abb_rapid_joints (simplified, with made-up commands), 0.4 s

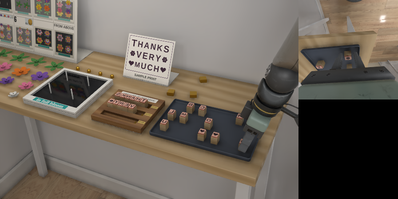R joints 34 17 12 146 55 4 -78, 373 -107 31, 29 1 -96, -2 100 1, 35. Torso joints 471. Base. Camera 204 720 705, 40 -74 -55, -89 -45 -4
MoveAbsJ [33.8,16.6,12.3,145.8,55.1,4.2,-78.0], v10, fine, tool0;
g_MoveTo 34.9;
Set_torso [470.6];
Set_base [0.0,0.0,0.0];

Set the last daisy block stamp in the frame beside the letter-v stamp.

MoveAbsJ [34.1,16.6,12.7,145.8,55.2,4.1,-78.1], v10, fine, tool0;
g_MoveTo 0.0;
Set_base [0.0,0.1,0.0];
